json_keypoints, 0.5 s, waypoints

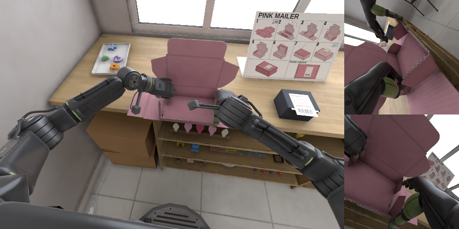R 497 -104 887, 21 -4 -98, 97 -7 21, 96, tips 15 -13 123, 21 106 124, 4 107 125, -12 107 122, -27 101 104. L 578 103 844, 49 0 -87, -10 99 -6, 0, tips 13 -42 123, 16 -53 126, 6 -45 63, -10 -43 56, -22 -41 51. Base. Head 8 53. Camera 91 10 1369, 60 8 -80, 14 -99 0
{"right": {"points": [471.8, -99.8, 1003.8, 440.7, -100.2, 874.2, 553.7, -108.2, 899.0], "thumb": [15.0, -12.7, 122.8], "index": [21.5, 105.7, 124.1], "middle": [4.0, 106.5, 125.2], "ring": [-12.4, 106.9, 121.6], "little": [-27.4, 101.2, 103.9]}, "left": {"points": [518.6, 103.1, 948.2, 576.7, 112.5, 843.1, 578.6, 92.6, 844.3], "thumb": [13.1, -41.7, 123.1], "index": [16.3, -53.0, 125.9], "middle": [6.4, -45.4, 62.8], "ring": [-10.0, -43.3, 56.0], "little": [-21.7, -41.4, 50.9]}, "base": [0.0, 0.0, 0.000], "head": [0.141, 0.924]}

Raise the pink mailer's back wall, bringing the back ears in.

{"right": {"points": [498.1, -99.4, 990.7, 466.2, -99.8, 861.3, 579.4, -108.5, 885.5], "thumb": [14.8, -11.6, 123.5], "index": [21.4, 105.6, 124.1], "middle": [4.0, 107.2, 125.2], "ring": [-12.4, 107.2, 121.1], "little": [-28.1, 104.4, 101.9]}, "left": {"points": [520.8, 104.5, 932.2, 576.7, 115.4, 826.1, 578.6, 95.3, 827.0], "thumb": [19.0, -70.4, 108.4], "index": [23.4, -20.6, 107.8], "middle": [6.4, -45.5, 62.8], "ring": [-10.2, -43.0, 55.6], "little": [-21.1, -40.6, 51.6]}, "head": [0.143, 0.922]}
